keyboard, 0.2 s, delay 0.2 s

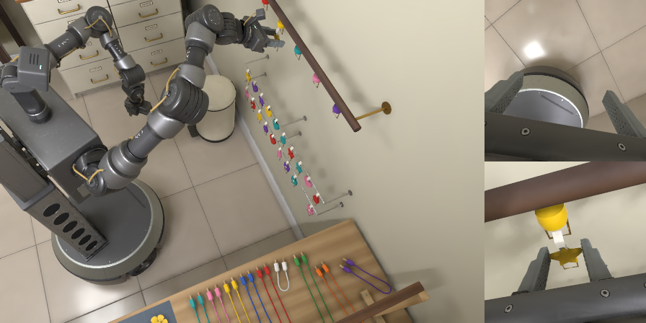R 148 893 928, 81 47 35, 40 0 -92, 43. L -410 1509 1029, 0 100 0, 93 0 -36, 110. Base. Camera 2085, 4 88 47, 100 -4 0

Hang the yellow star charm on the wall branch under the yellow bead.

R> f6 x1
